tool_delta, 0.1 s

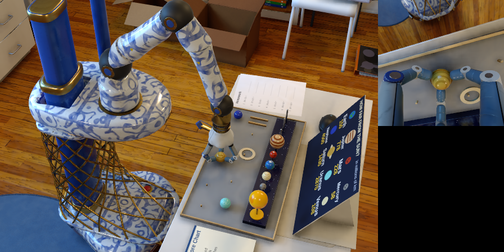R 77 1352 1249, 0 100 1, 91 0 42, 37, tips 0 -27 133, 23 14 132, -22 13 132. Camera 1378, -2 69 72, 100 3 0

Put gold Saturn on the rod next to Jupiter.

R500500501500500500485t500504498i495497497m504497498
